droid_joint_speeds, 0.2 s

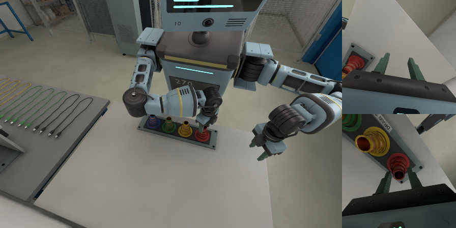R joints 103 -6 -91 110 82 -92 56, 262 106 87, -1 1 -100, -87 49 1, 44. L joints 116 75 -89 130 94 -93 -6, 367 330 153, 1 -1 -100, 87 49 0, 51. Torso joints 447. Base. Camera 757 89 727, -62 -20 -75, -31 95 0

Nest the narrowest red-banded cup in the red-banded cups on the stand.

[0.05, 0.01, 0.08, 0.01, 0.07, -0.05, 0.00, 0.60, 0.00, 0.00, 0.00, 0.00, 0.00, 0.00, 0.00, 0.54, 0.000, 0.000, 0.000, 0.00]
